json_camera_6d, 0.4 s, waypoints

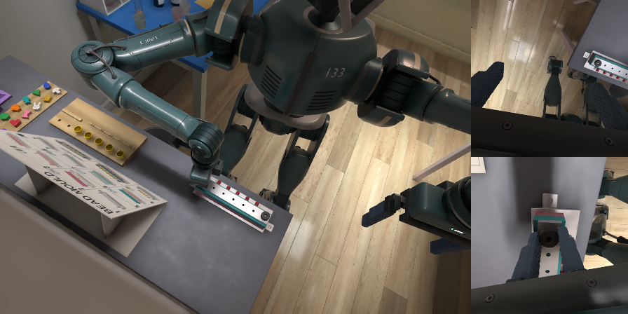R -90 63 762, -13 48 87, 23 -84 50, 23. L 281 128 449, -12 49 86, -93 -36 7, 110. Base. Camera 773, 13 -49 -86
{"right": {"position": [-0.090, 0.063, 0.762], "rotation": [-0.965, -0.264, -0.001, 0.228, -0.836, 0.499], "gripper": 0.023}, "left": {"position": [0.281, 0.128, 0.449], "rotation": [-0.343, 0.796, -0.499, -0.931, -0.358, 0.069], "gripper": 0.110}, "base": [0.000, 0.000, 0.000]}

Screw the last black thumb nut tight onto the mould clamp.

{"right": {"position": [-0.089, 0.064, 0.761], "rotation": [-0.950, -0.310, 0.033, 0.284, -0.816, 0.503], "gripper": 0.019}, "left": {"position": [0.280, 0.128, 0.449], "rotation": [-0.342, 0.797, -0.498, -0.931, -0.360, 0.063], "gripper": 0.110}, "base": [0.000, 0.000, 0.000]}
